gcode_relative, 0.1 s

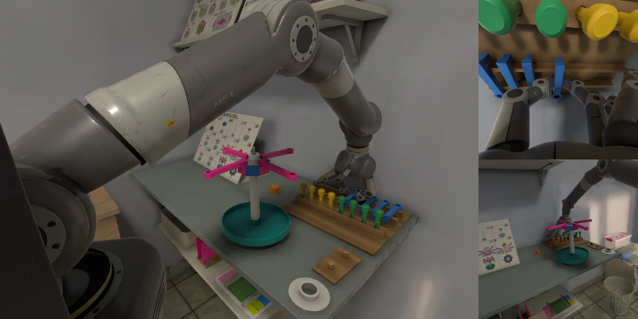R 516 -638 52, 25 -18 -95, 81 57 11, 7, tips 0 -17 175, 30 119 162, 0 13 178, -30 114 166. Base. Camera -177 -198 444, 94 -9 -33, -11 -99 -4

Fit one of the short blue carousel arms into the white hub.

G91 G1 X0.0 Y0.2 Z8.7 A0.0 B0.0 C0.0 S0.0
M100 (thumb) 0.0 1.1 0.0
M100 (index) 0.0 -2.4 2.0
M100 (ring) 0.0 -1.4 1.1
